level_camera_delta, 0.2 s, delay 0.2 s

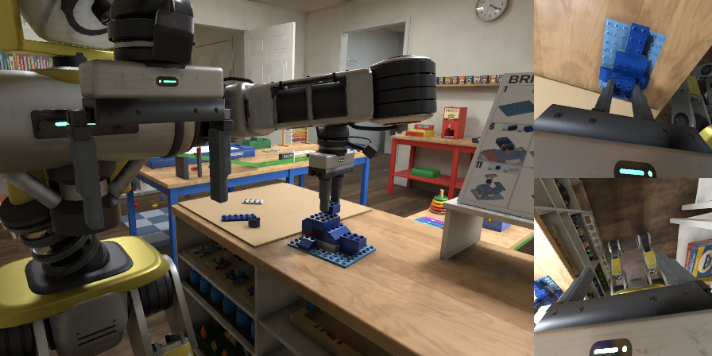R -97 96 314, 0 100 0, -78 0 -63, 110. L 147 243 770, 0 100 0, -71 0 -70, 31. Base. Camera 1144, 0 23 97, 100 -1 0

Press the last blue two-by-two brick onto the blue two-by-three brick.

R500500500 L500500500500500500470 B580500500
